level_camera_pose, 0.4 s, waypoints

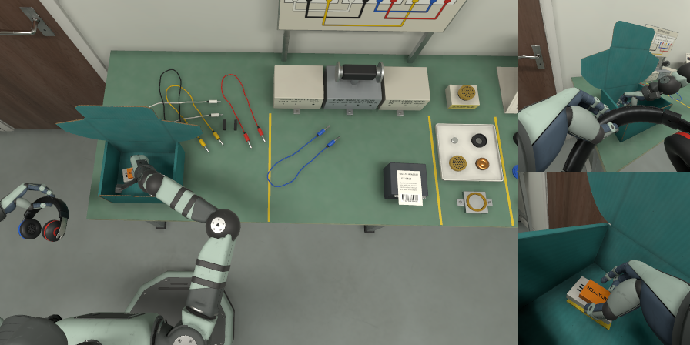R -429 1218 347, -42 90 -10, -21 1 98, 29, tips 13 11 105, 13 68 105, 6 37 62, -9 34 56. L -609 1056 219, 82 57 -8, -9 0 -100, 12, tips 12 -24 104, 17 -48 105, 4 -48 105, -10 -47 103. Base. Camera 1260, 0 96 27, 100 0 0
R393804337458590490479501598029t500500500i500500500m500500500r500500500 L348764305582557492491500400012t500500500i500500500m500500500r500500500 B500500500

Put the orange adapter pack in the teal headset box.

R395774336446583490481500598029i500501500 L371758320578562503497509400000t505465483i499522488m501507497r500504498
